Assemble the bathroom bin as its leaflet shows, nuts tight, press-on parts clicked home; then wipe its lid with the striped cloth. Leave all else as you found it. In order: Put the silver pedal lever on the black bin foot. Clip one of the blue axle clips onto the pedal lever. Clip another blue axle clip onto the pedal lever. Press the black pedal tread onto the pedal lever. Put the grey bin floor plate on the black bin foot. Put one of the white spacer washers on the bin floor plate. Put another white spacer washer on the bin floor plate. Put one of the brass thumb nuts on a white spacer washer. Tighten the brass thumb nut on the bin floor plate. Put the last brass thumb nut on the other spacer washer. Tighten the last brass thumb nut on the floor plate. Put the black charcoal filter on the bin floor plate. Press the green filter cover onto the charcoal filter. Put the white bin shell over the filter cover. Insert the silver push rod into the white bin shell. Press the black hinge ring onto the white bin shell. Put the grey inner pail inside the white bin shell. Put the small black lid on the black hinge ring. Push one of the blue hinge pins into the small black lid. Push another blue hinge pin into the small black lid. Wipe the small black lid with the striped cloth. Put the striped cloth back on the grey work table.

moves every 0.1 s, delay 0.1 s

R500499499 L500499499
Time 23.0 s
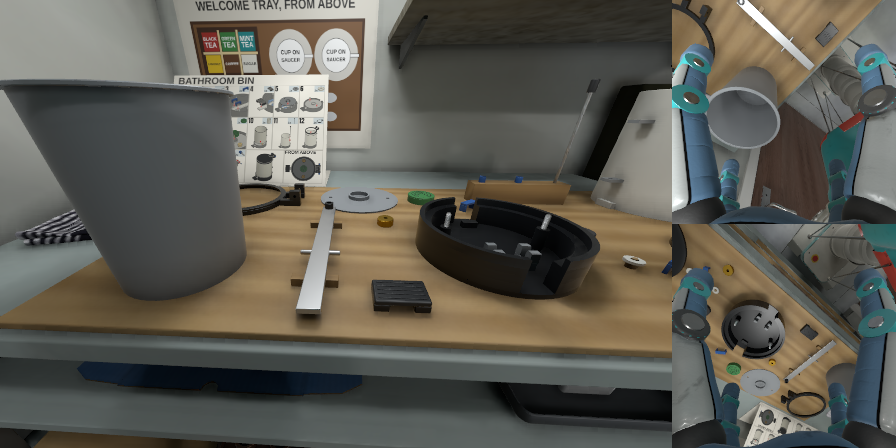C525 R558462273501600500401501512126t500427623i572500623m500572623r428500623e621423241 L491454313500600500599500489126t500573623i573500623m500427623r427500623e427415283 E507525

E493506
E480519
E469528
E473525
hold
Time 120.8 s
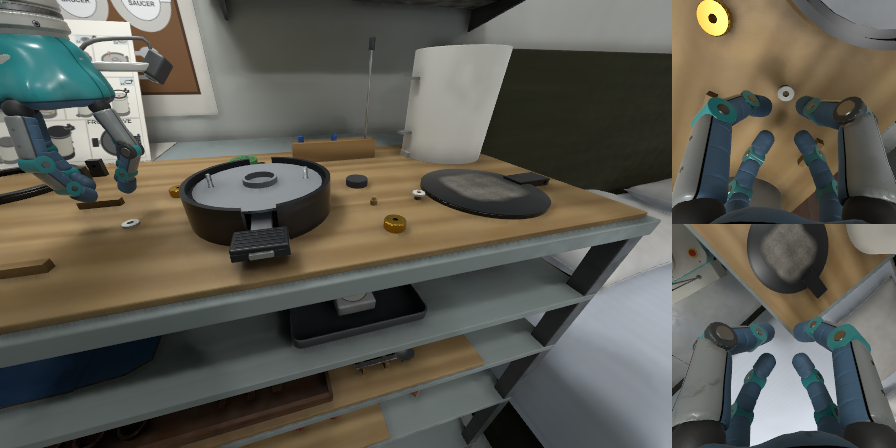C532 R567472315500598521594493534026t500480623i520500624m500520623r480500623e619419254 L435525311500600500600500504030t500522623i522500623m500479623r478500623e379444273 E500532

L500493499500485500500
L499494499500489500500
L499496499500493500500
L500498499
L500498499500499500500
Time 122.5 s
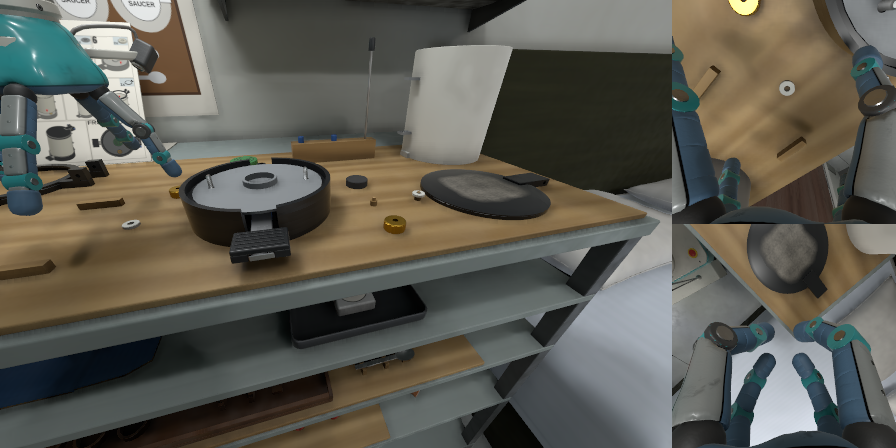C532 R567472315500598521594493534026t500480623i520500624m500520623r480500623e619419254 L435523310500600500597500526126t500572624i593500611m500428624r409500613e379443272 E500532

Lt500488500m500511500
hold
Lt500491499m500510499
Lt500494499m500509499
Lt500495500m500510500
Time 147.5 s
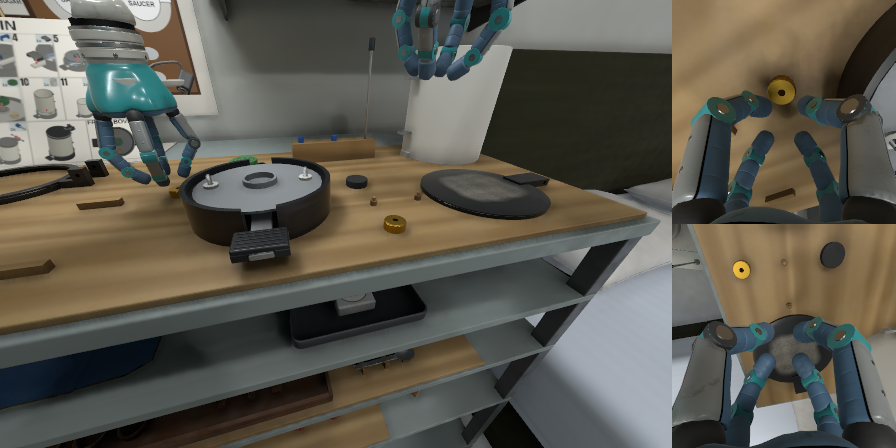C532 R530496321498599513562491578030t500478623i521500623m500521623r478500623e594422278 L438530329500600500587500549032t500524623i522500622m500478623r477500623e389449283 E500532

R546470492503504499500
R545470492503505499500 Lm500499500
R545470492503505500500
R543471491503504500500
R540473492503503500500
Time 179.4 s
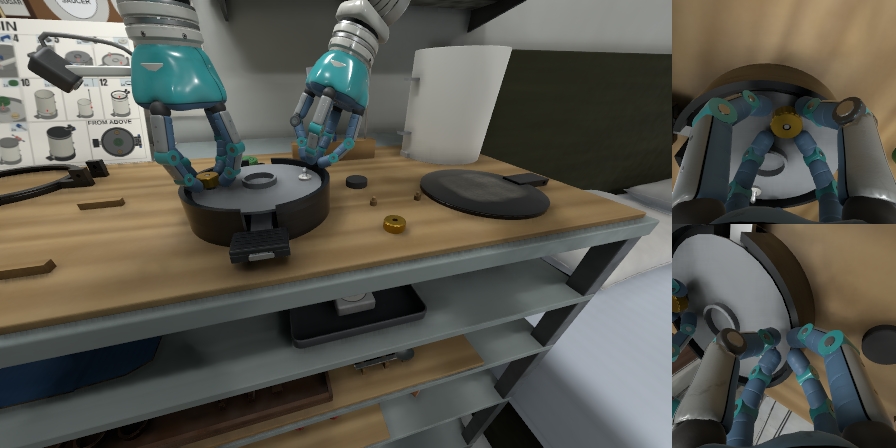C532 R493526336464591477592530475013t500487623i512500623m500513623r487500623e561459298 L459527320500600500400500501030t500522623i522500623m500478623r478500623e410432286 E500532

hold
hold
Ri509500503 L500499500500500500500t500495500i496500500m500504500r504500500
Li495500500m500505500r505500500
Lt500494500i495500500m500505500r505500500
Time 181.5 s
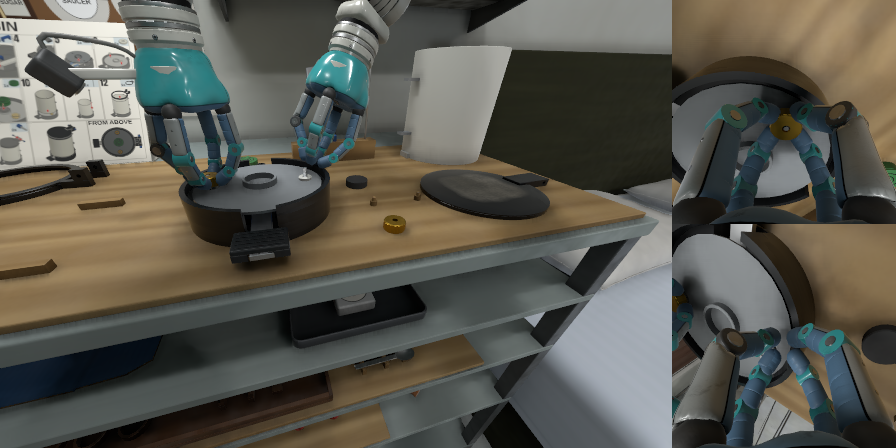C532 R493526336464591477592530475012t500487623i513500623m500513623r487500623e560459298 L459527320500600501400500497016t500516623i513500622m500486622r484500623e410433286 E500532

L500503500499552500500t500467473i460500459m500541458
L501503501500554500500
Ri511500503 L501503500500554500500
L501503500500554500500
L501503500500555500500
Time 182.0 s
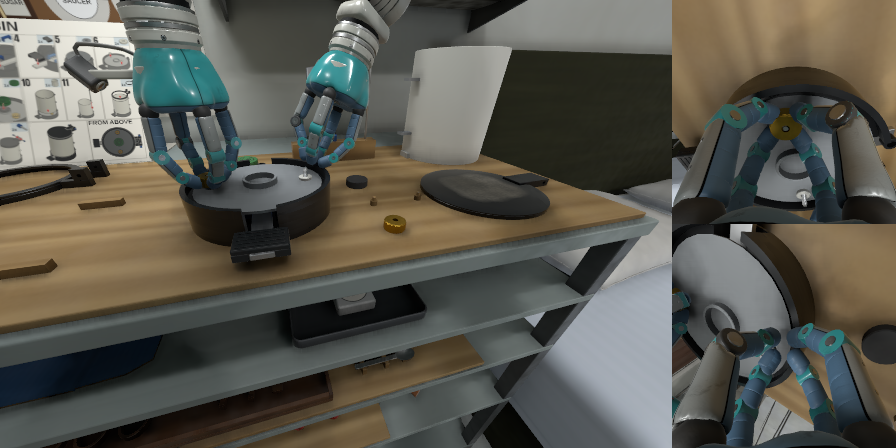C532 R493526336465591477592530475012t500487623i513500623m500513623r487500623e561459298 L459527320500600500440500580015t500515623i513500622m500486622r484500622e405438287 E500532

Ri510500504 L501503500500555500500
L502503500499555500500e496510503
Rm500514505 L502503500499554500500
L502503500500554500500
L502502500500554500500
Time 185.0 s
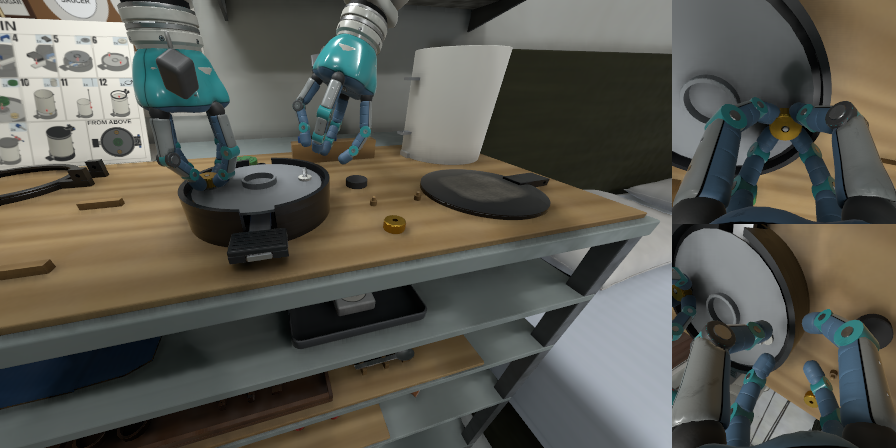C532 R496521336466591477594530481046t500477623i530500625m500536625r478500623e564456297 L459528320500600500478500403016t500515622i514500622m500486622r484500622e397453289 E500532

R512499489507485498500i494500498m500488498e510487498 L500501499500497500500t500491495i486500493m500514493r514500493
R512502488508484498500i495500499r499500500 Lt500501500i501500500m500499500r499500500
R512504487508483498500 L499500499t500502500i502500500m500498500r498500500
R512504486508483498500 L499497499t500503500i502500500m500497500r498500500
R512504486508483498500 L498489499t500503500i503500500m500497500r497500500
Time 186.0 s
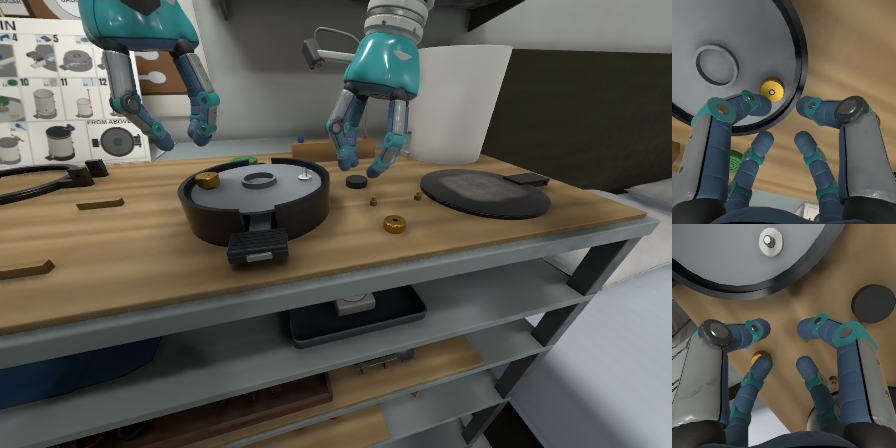C532 R510525322485598489586518548035t500476623i523500623m500524623r476500623e576445295 L453510318500600505485505401036t500525623i525500623m500475623r475500623e390443281 E500532

R512504486505483496500 L475454494505495500500
R512504486505483496500e504493497 L475455494505495500500r493500500
R512504486505482496500e503492497 L475455494505495499500
R512504486505482496500e504493497 L475454494505494499500
R511504486505483496500e504494497 L476456494505494500500
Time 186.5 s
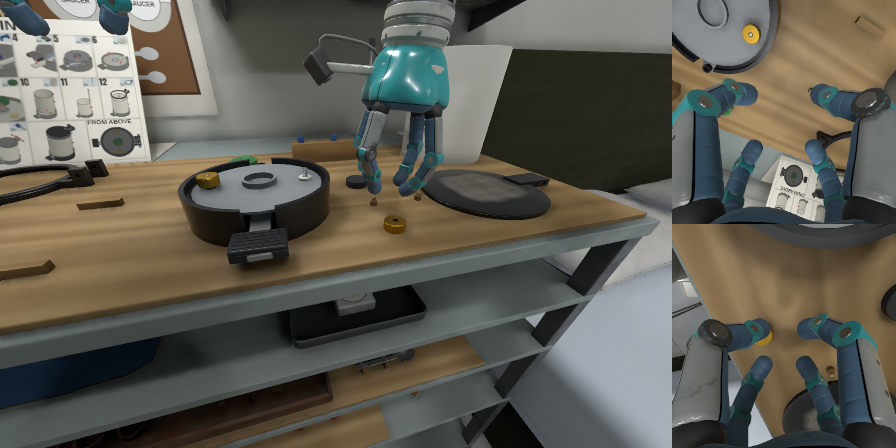C532 R517528315495600496566507575035t500476623i523500623m500524623r476500623e579442293 L439486316501599515495515401059t500536623i536500623m500463623r464500623e379434267 E500532

R511504488504484496500e503494497 L478460495505495500500
R508502491503488497500e502496498 L484471496504497500500
R505501494502493498500 L490482497502498500500
R503500497501497499500 L496491498
hold
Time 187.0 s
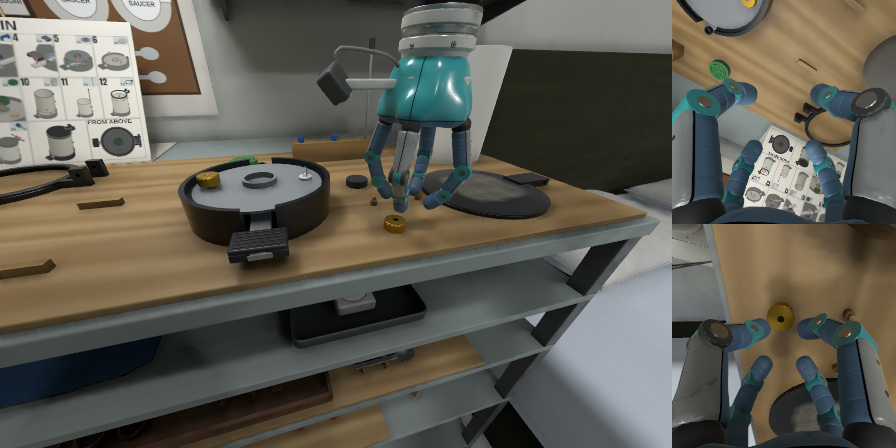C532 R521529311500600500551500586035t500476623i523500623m500524623r476500623e580439292 L432472314500598520501520402060t500536623i537500623m500463623r463500623e375431260 E500532

R500499499
hold
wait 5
R497503498
R493507496500499500500
R492511496
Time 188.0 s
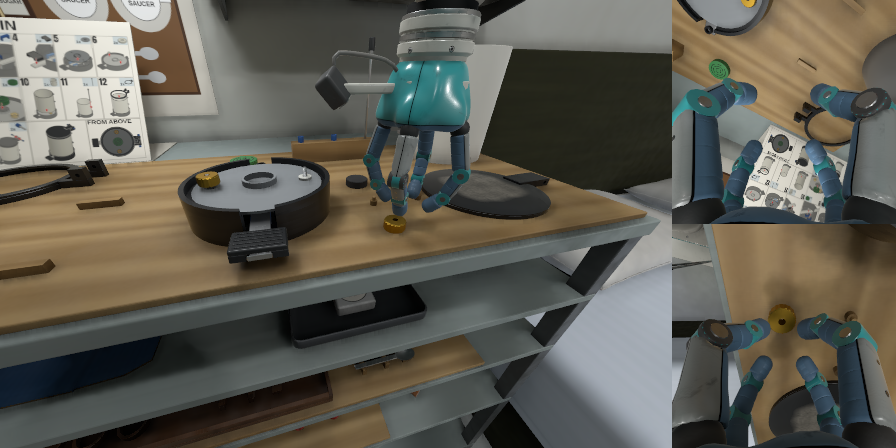C532 R519531311500600500550500586035t500476623i523500623m500524623r476500623e579441293 L432472314500598520501520402060t500536623i537500623m500463623r463500623e375431260 E500532

R493513496
R496511497
R499507499
hold
R500500499
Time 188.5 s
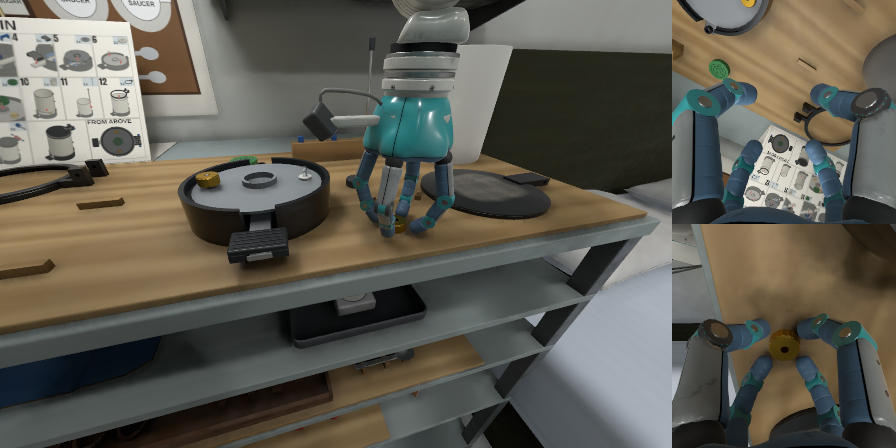C532 R518537310500600500550500587035t500476623i523500623m500524623r476500623e576444294 L432472314500598520501520402060t500536623i537500623m500463623r463500623e375431260 E500532

Rt500505500i496500500m500495500r504500500
Ri495500500r505500500
Rt500505500i495500500m500495500r505500500
Rt500505500i494500500m500494500r505500500
Rt500505500i494500500m500494500r505500500
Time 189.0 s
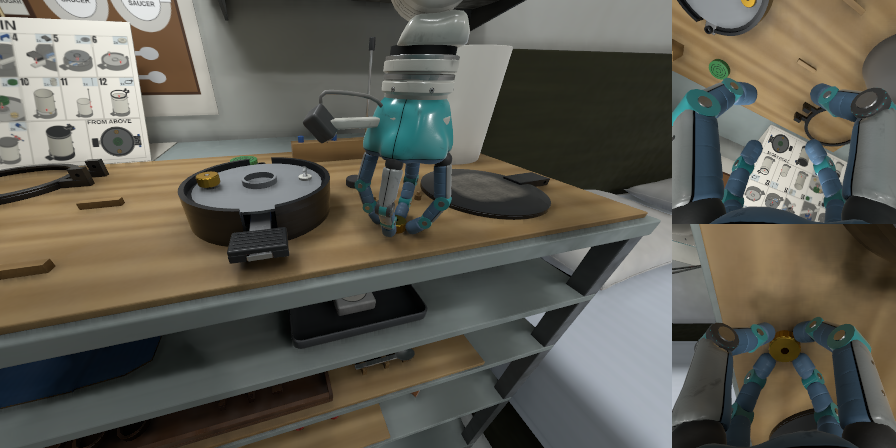C532 R518537310500600500550500587024t500482623i518500624m500519624r481500623e576444294 L432472314500598520501520402060t500536623i537500623m500463623r463500623e375431260 E500532

Rt500506500i499500500m500499500r505500500
Rt500504498i493500497m500493497r506500497
Rt500508495i487500493m500486493r512500493
Rt500509494i484500492m500483491r515500492
Rt500507496i488500494m500486493r511500494
Rr511500495
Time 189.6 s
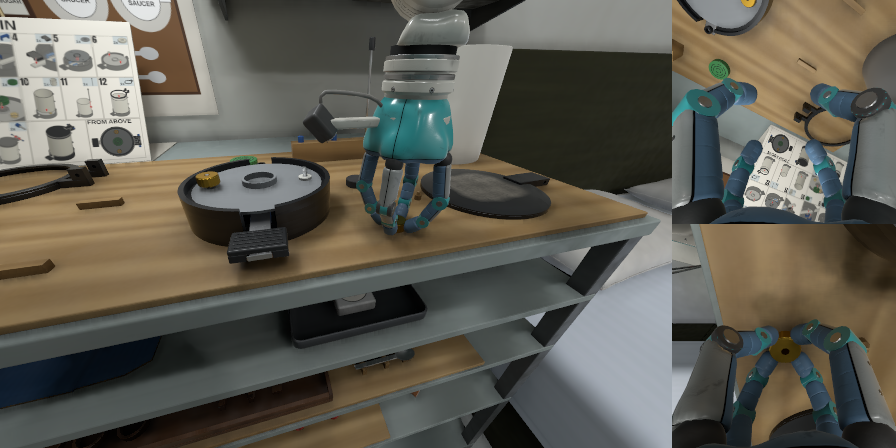C532 R518537310500600500550500587020t500485623i516500623m500518624r484500623e576444294 L432472314500598520501520402060t500536623i537500623m500463623r463500623e375431260 E500532

hold
hold
R499494500 Lt500495500i495500500m500505500r505500500
R498488500500499500500
R494481503500496500500 Li495500500r505500500
R488476508500492500500 Lt500497500i496500500m500505500r504500500
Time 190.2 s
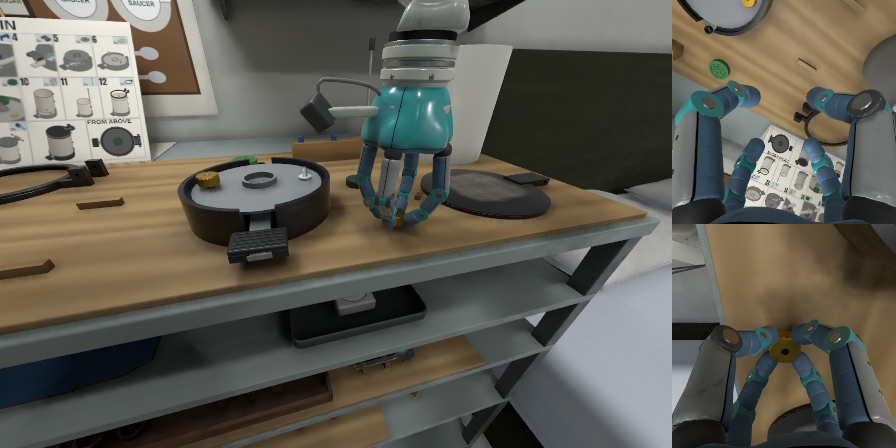C532 R516533311500600500548500588020t500485623i516500623m500518624r483500623e576442294 L432472314500598520501520402051t500532623i532500623m500467623r468500623e375431260 E500532

R480474513500487500500 Lt500492498i488500497m500512497r512500497
R473474518500483500500 Lt500498500i498500500m500502500r502500500
R468476521500482500500e473503502 L500499499t500491497i487500496m500513496r513500496
R466480522500482500500e468506502 Lt500502501i504500501m500497501r496500501
R466488521500482500500e466512502
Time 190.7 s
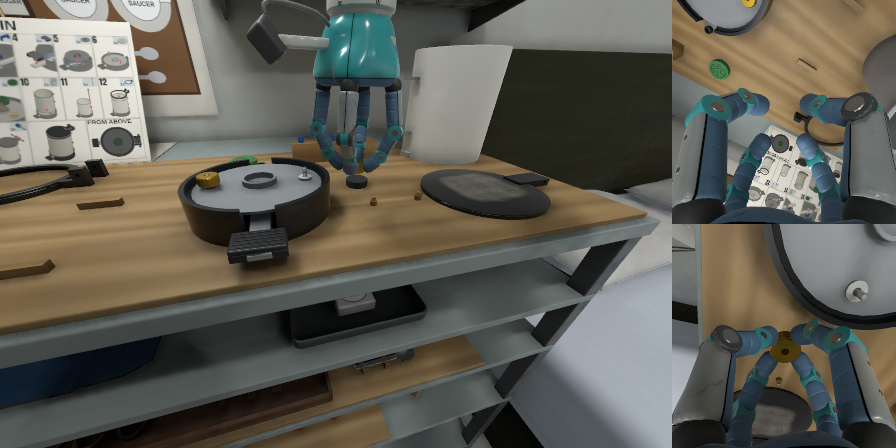C532 R502520321500600500520500598020t500485623i516500623m500518623r483500623e564443294 L432473314500598520501520402033t500524621i522500621m500478621r478500621e375431260 E500532

R467496518500483501500e465517502 Lt500505502i507500502m500493502r493500502
R474500512501487501500i488501494m500485493r512501495
R484501507501492500500i488501494r512501495
R493500503i488501494r512501495
Ri487501494r512501494
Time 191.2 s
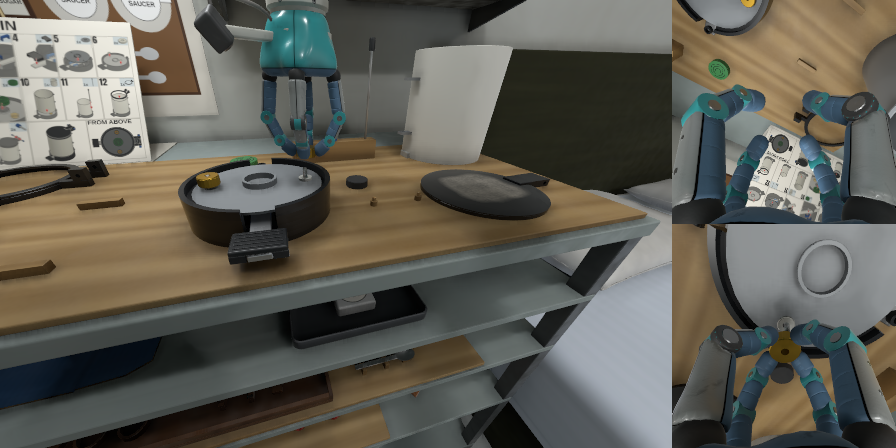C532 R490520328500600499500501600020t500484623i516500623m500518623r483500623e552450294 L432473314500598520501520402044t500529623i529500623m500471623r471500623e375431260 E500532

R500498499t500507496i487501493m500485492r513501493
R500498499t500508496i487501493r513501493
Ri487501493m500484492r513501493
Ri486501494r513501494
R500498499500487500500i486502493r514502493
R500498499500466500500i486502493r514502493
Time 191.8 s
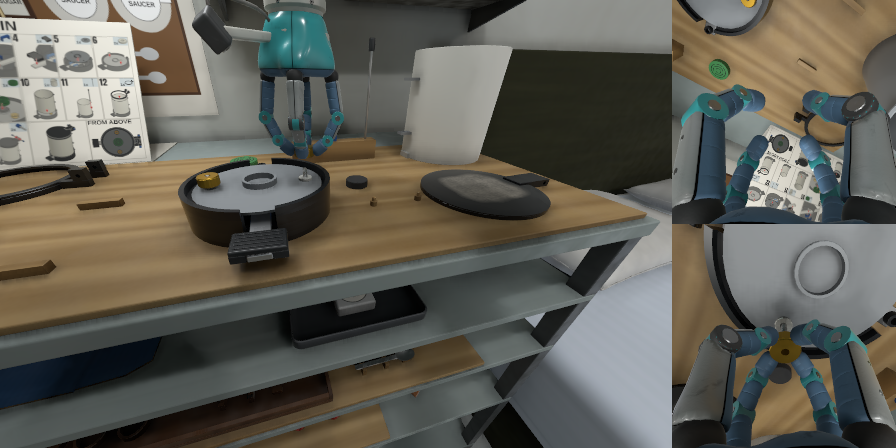C532 R490520328500600500498500600020t500485622i516500623m500518623r484500623e552450295 L432473314500598520501520402044t500529623i529500623m500471623r471500623e375431260 E500532

R500499499500451500500i486502493m500483492r513502494e503506501
R500499500501447501500t500509496i485502492m500482491r514502493
R500499499501446501500i484502491m500481490r515502492
R501498499501445500500i484502491r515502492e502506502
R501498499501445500500i484502492m500482490r515502492
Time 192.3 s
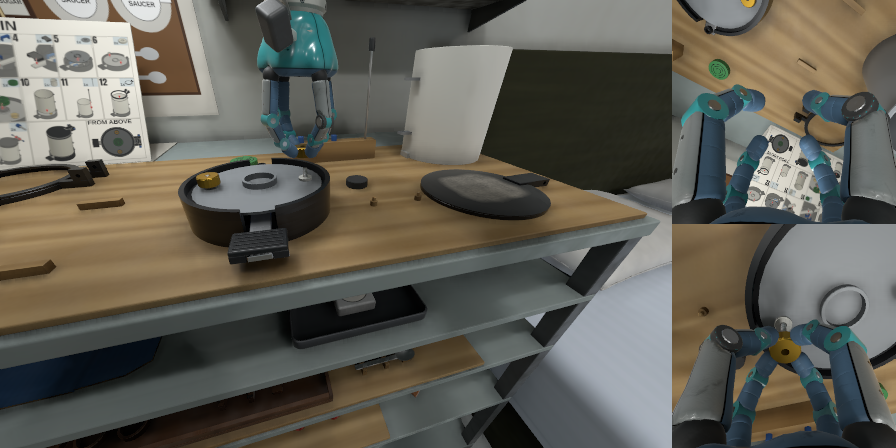C532 R490520328500600500419500558020t500485623i516500623m500518623r483500623e553454296 L432473314500598520501520402044t500529623i529500623m500471623r471500623e375431260 E500532

R500498499500446500500i484502492r516502492
R500499499500446500500i485502492r516502492e499505501
R500499499501446500500i484502492m500482491r516502492
R500498499501446500500i484502492r515502492
R500499499501446500500i484502492r515502492e501506501
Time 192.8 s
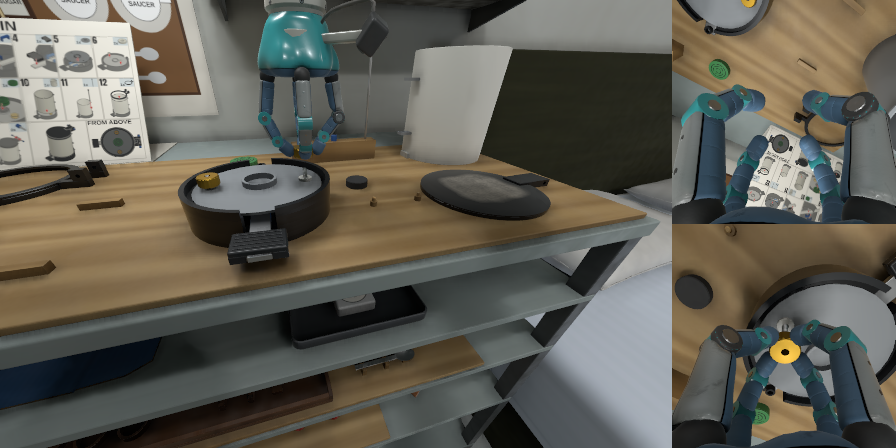C532 R490520328500600500408500462020t500485623i516500623m500518623r484500623e554457296 L432473314500598520501520402044t500529623i529500623m500471623r471500623e375431260 E500532

R500499499501446501500i484502492r515502492
R500498499500446501500i484502492r516502492e501504501
R500498499500446500500i484502492r515502492
R500498499501445500500i484502492r515502492
R500499499501446501500i484503492r515503492e501503501
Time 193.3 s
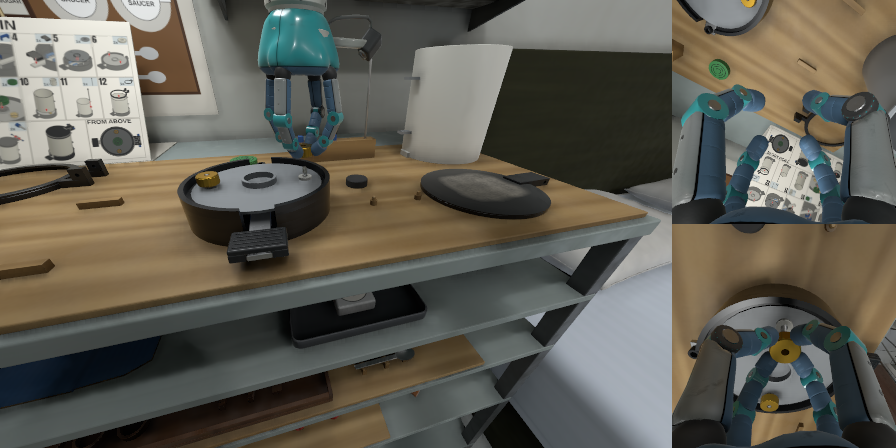C532 R490520328500600500484500401020t500485623i516500623m500518623r484500623e554460297 L432472314500598520501520402044t500529623i529500623m500471623r471500623e375431260 E500532

R501499499501446501500i484503492r515503492
R500499499501458500500i484503492r515503492
R500500499500479500500i484503492r515503492
R499502500i484503492r515503492
R499504500i484503492r515503492
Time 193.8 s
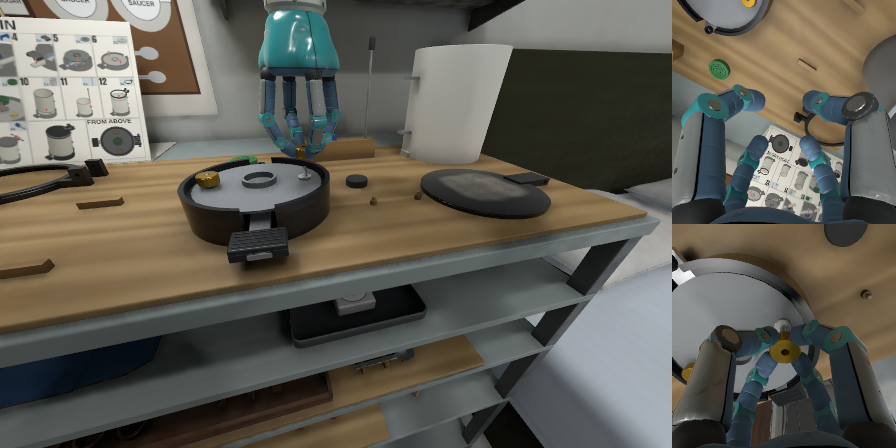C532 R490520328500600500551500414020t500485623i516500623m500518623r484500622e555461297 L432472314500598520501520402044t500529623i529500623m500471623r471500623e375431260 E500532

R499506499i484503492r515503492
R500507499i484503492r515503492
R500507499i484503492r515503492
R500506499i484503492r515503492
R500505499i484503492r515503492
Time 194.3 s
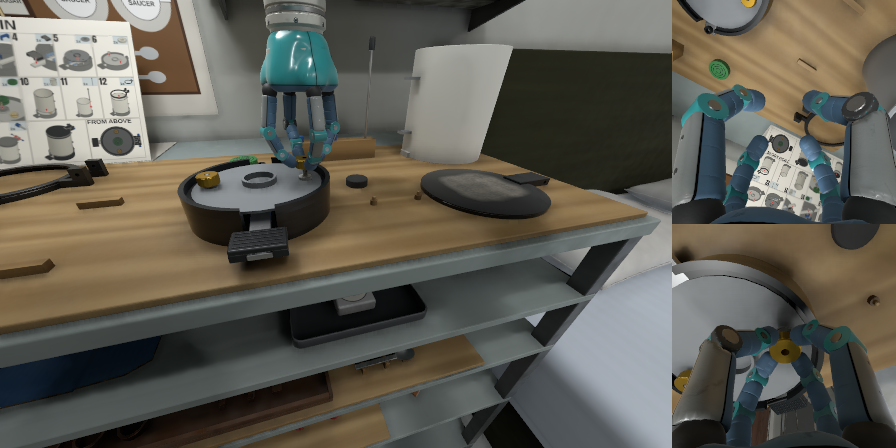C532 R489524328500600500551500414020t500485623i516500623m500518623r484500622e554464297 L432472314500598520501520402044t500529623i529500623m500471623r471500623e375431260 E500532

R500503499i484503492r515503492
R500501499i484503492r515503492
Ri485503492r515503492
Ri485503492r515503492
Ri485503492r515503492
Ri485503492r515503492
R500499499500512499500t500511495i482503491m500478488r518503491e498495499 L502502499500501500500t500492500i492500500m500507500r508500500
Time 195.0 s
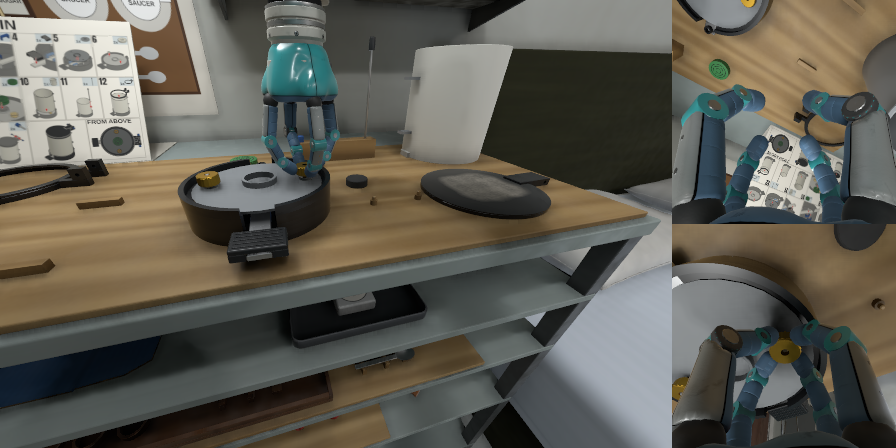C532 R489526328500600500551500414020t500485623i516500623m500518623r483500622e554464297 L432472314500598520501520402044t500529623i529500623m500471623r471500623e375431260 E500532

R501499499500534499500t500511494i482503490r518503490 L504509500500503498500t500488500i489500500m500511500r511500500
R501499499500549500500i482503490r518503490 L509520501501507496500t500488500i488500500m500511500r512500500
R501499500500553500500i482503490r518503490 L514533502501512493500t500495500i489500500m500511500r511500500e495512503
R501499500499554500500i482503490r518503490 L518542502501515491500t500495500i495500500m500505500r505500500
R501499499499555499500i482503490m500479488r518503490e500495499 L519546502500516490500i496500500m500505500r504500500
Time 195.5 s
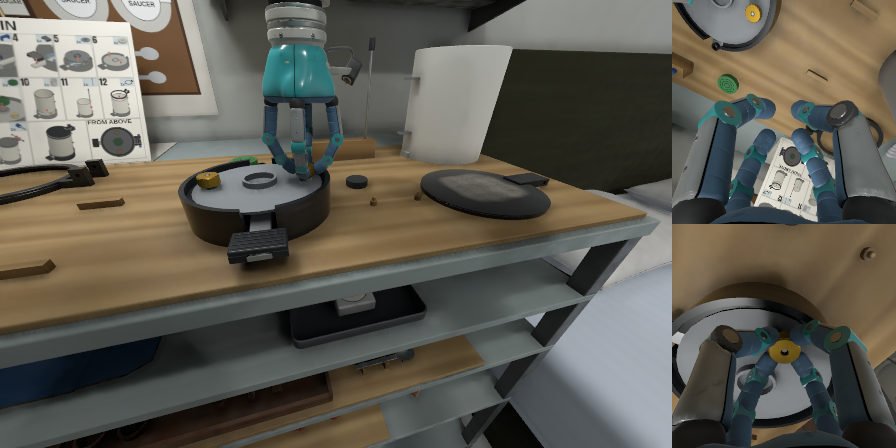C532 R490526328500600500480500402019t500485622i516500622m500517623r484500622e554463297 L437484315510597520489522403019t500517623i516500623m500483623r484500623e373436261 E500532

R501499499500555499500i482503490r518503490 L520547503500516491500t500495498i494500497m500505497r505500497
R501499499500555499500i482503490r519503490 L520547503501517490500t500499500i498500500m500502500r502500500
R501499499500555500500i482504490r518503490e499495500 L520546502501517490500
R500499499500555500500i482504490r518504490 L519545503501516491500
R500499499500555500500i482504490r518504490 L517538503501513492500
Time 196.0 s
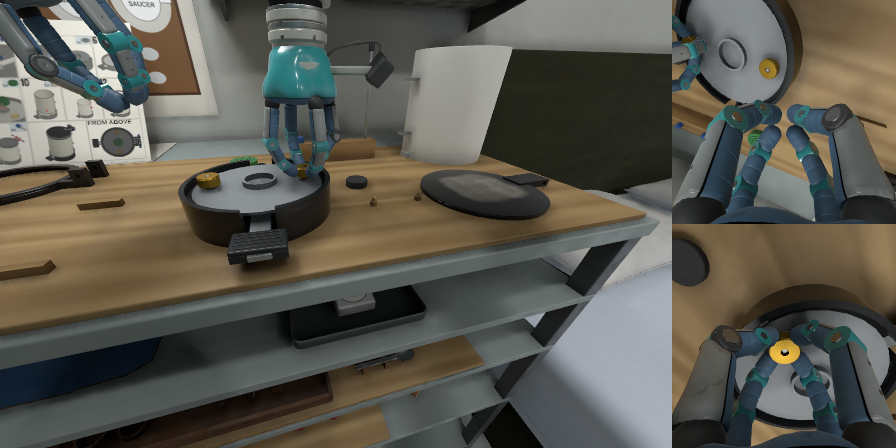C532 R490527327500600500406500467019t500485622i516500622m500517623r484500622e554460297 L448511317533593514464526410013t500513623i513500623m500487623r487500623e373450269 E500532

R501498499499554500500i482504490r518504490e498496500 L511525501500508494500
R500498499499555499500i482504491m500479488r518504491 L506513500500505497500e503507505
R500498499500555499500i482504490r518504490 Le503501503
R500498499500554500500i481504490m500478487r518504490
R500498499500554500500i481504490m500478488r518504491e498494499
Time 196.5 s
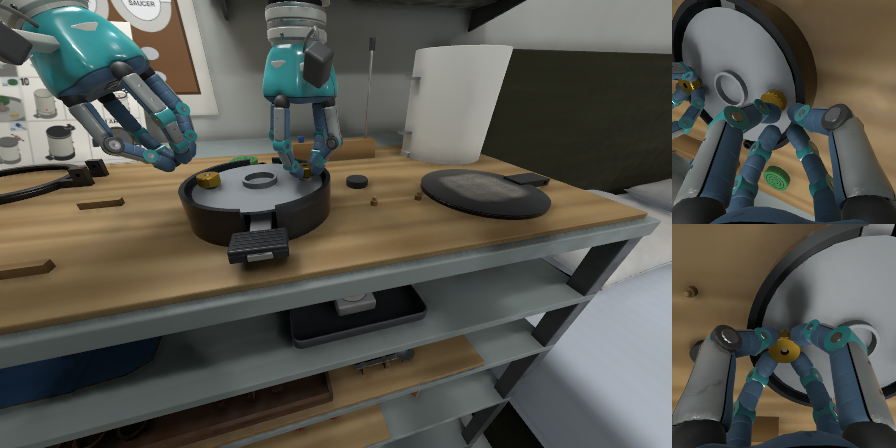C532 R490526327500600500422501563019t500485622i516500623m500517623r484500622e553457296 L453520318541591510456530415013t500513623i513500623m500487623r487500623e374455271 E500532

R500498499499555500500i481504490m500479488r518504491
R500498499500555500500i481504490r518504491e497491498
R499498499500555499500i481504490r518504490
R499498499500555499500i481504490r518504491
R499498499500554500500i481504490r518504490e495493498
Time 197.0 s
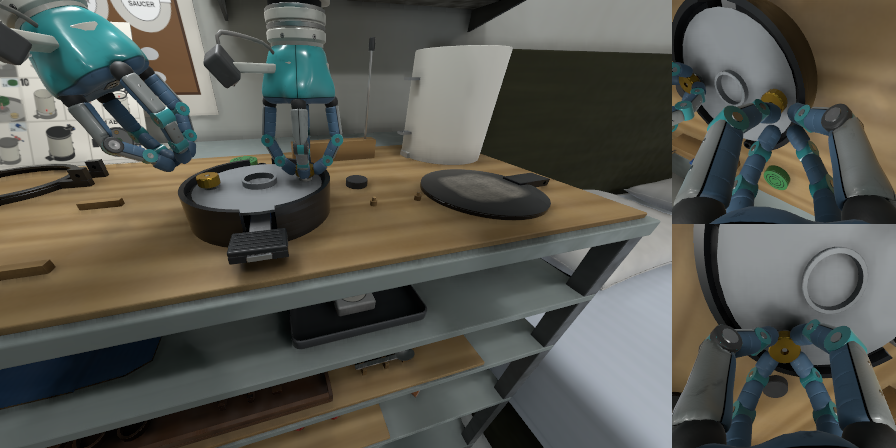C532 R490526327501600500513500599019t500485622i516500623m500517623r484500622e551454295 L453520318541591510456530415013t500513623i513500623m500487623r487500623e374455271 E500532

R499498499500554500500t500509496i484503492m500481490r515503492
R499498499500554500500t500507497i487503494m500483492r512503494
R499498499500555500500t500508496i485503493m500482490r514503493e495492497
R499498499500555500500t500507497i487503494m500483492r513503494
R499499499500555500500t500508496i486503493m500483491r514503493
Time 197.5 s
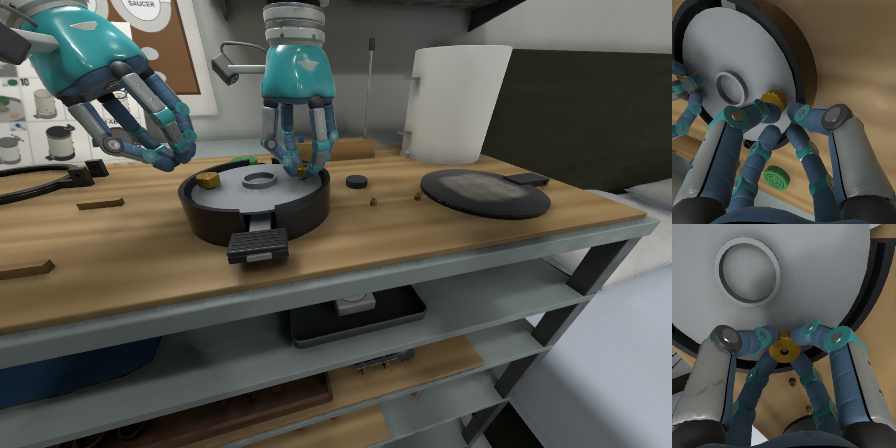C532 R490526327501600500592500540019t500484623i516500623m500517623r484500623e549450294 L453520318541591510456529415013t500513623i513500623m500487623r487500623e373455271 E500532

R499498499500542500500t500510495i484503492m500481490r515503492e493493497
R499498499500521500500t500511494i482504490m500479488r517504490
Ri481504490m500478488r518504490
R499498499i481504490r518504491
Ri481504490r518504491
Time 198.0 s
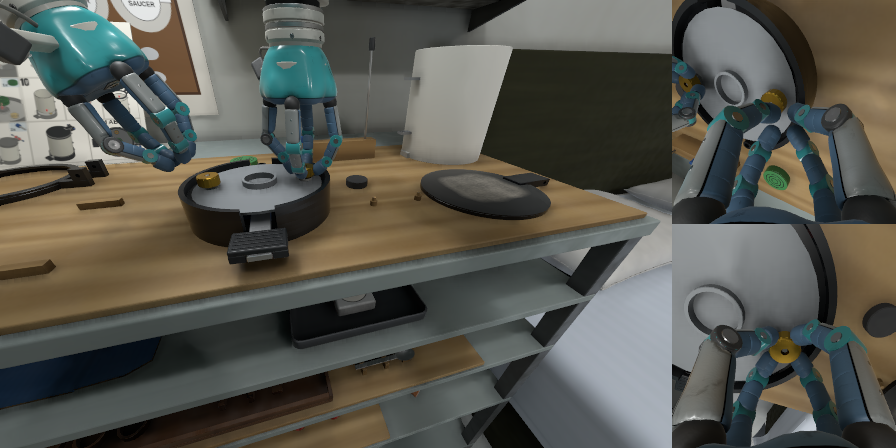C532 R490526327501600500600499492019t500485622i516500623m500517623r484500622e547448293 L453520318541591510456529415013t500513623i513500623m500487623r487500623e373455271 E500532

Rt500506498i490502496m500489495r509502496 L500500499
Rt500499500i499500500m500499500r500500499 L500503499
Rt500498500i501500500m500501500r499500500 L500507499
R501499500t500497500i503500500m500502500r498500500 L500511500
R502499500500488500500t500496499i504500499m500503499r497500499 L501512500
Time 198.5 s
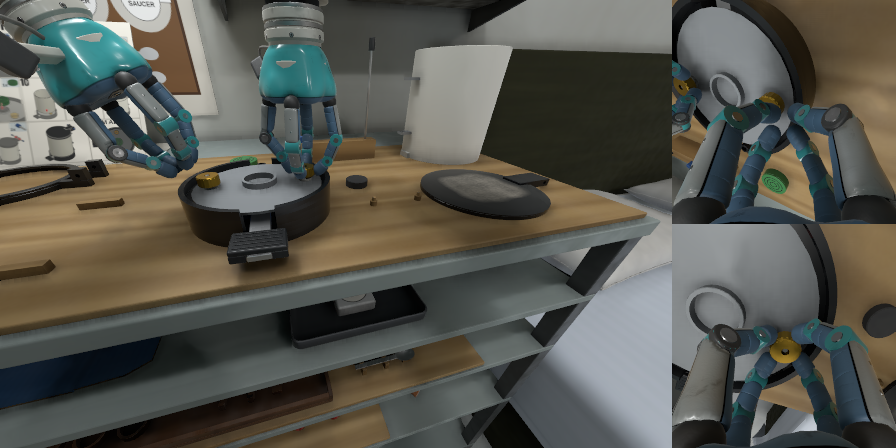C532 R490526328500600500600500492024t500483623i518500623m500520624r482500623e547448293 L453524318541591510456529415013t500513623i513500623m500487623r487500623e374456272 E500532

R502499500500466500500t500497500r497500500 L502509500
R501498499500451500500i502500500m500501500r498500500 L503506500
R501499499500447500500e505508503 L503506500
R501499500500447500500t500499500 L503506500r499500500
R501500501500446501500i501500500m500501500r499500500e505506502
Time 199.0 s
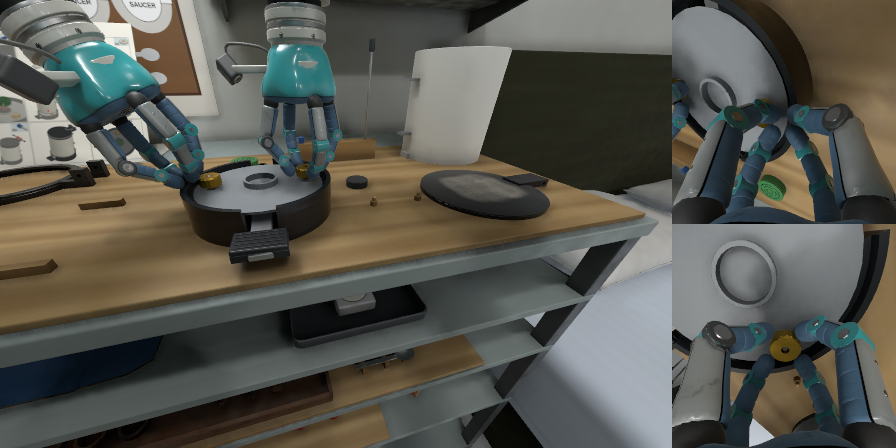C532 R490526328501600500573500569029t500479623i521500623m500522623r479500623e550452295 L453526318541591510456530415012t500512622i513500623m500487623r489500622e374458273 E500532

R501499501500446501500t500499500 Lr497500501
R501499500500446500500
R500499500500446500500 Lt500502502
R500499501500446501500e501507502
R500500501500446501500 Lr496500502
